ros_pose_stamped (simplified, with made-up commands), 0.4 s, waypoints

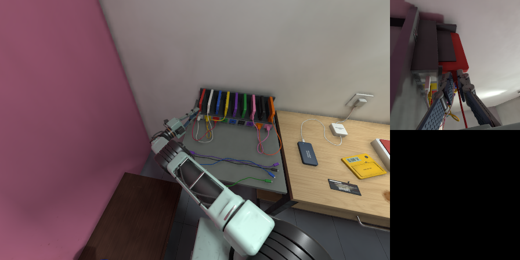R 644 309 81, 80 -56 22, 0 36 93, 12. Base. Camera -7 154 696, 63 16 -76, 24 -97 0
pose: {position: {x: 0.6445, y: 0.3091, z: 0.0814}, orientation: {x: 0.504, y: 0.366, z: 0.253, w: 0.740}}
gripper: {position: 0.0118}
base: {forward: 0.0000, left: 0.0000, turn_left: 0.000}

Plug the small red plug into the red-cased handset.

pose: {position: {x: 0.6518, y: 0.3089, z: 0.0825}, orientation: {x: 0.507, y: 0.372, z: 0.255, w: 0.735}}
gripper: {position: 0.0230}
base: {forward: -0.0003, left: 0.0000, turn_left: 0.000}
